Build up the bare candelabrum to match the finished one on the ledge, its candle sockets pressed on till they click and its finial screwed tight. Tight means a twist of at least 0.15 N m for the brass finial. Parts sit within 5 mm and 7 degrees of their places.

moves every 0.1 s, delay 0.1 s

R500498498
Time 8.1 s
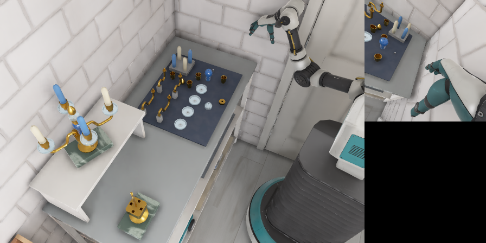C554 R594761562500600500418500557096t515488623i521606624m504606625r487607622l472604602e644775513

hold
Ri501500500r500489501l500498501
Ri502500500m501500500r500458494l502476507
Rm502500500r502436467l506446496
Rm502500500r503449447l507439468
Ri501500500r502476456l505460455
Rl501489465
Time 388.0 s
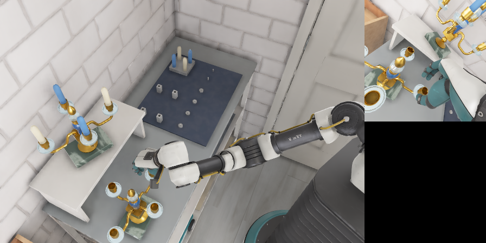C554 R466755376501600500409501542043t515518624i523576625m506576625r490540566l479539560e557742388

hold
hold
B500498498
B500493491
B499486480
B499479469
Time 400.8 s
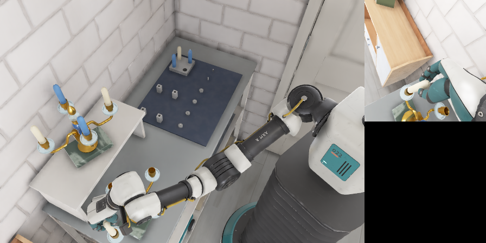C554 R438747329504600499402504483013t515532625i524560626m506561625r490543556l478541551e528727364

hold
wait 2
R501500500501500501500
R501502501503500501500
R501504501504500501500
R501503501
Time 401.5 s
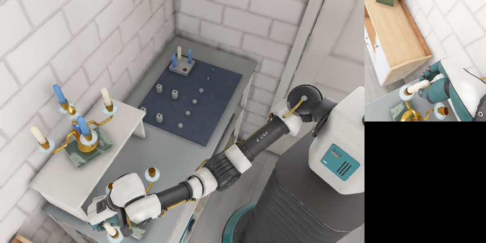C554 R438748329503600501401503483013t515532625i524560626m506561625r490543556l478541551e528728364

R502504500
R502504500
R502503500
R502502500
R502501500
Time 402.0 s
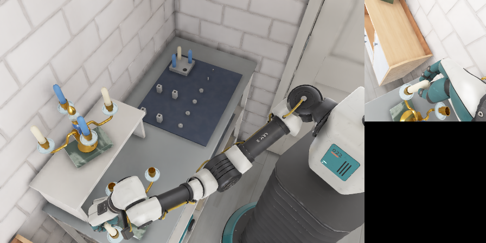C554 R438751329503600503401503483013t515532625i524560626m506561625r490543556l478541551e529729364

R502500500
R501500500
R501501500
R502501500
R502502501
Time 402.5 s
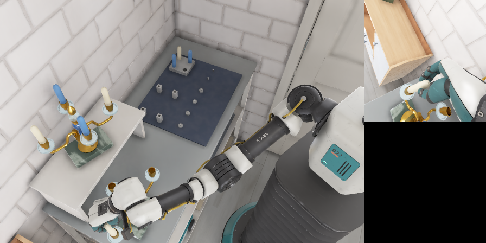C554 R437752329503600503401503483013t515532625i524560626m506561625r490543556l478541551e529729364

R502502501
R502502501
R503502501
R502503501
R502503500
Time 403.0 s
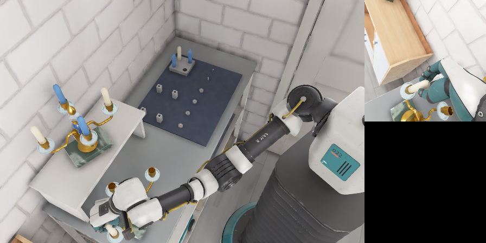C554 R438755330503600503401503483014t515532625i524560626m506561625r490543556l478541551e529731365

R502502500
R502502500
R502502500
R502503500
hold
